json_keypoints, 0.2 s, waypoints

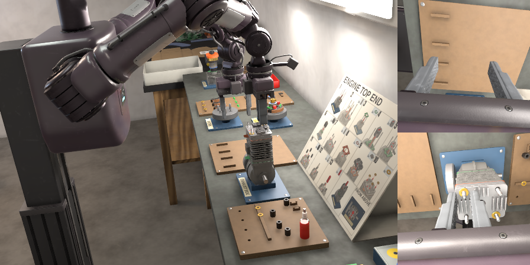R 494 29 187, 0 0 -100, 1 -100 0, 18. L 454 255 129, 0 0 -100, 100 1 0, 69. Base. Camera 278 -1108 630, 3 93 -38, 99 -8 -11
{"right": {"points": [494.2, 29.6, 307.0, 494.0, 48.2, 187.0, 494.4, 10.2, 187.1]}, "left": {"points": [453.5, 254.9, 248.6, 498.4, 255.1, 128.7, 409.1, 254.1, 128.5]}, "base": [0.0, 0.0, 0.000]}

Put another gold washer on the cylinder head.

{"right": {"points": [493.5, 27.8, 307.2, 493.6, 47.0, 187.2, 494.3, 9.0, 187.2]}, "left": {"points": [453.5, 254.5, 248.6, 498.4, 254.5, 128.8, 409.2, 253.7, 128.5]}, "base": [0.0, 0.1, 0.000]}
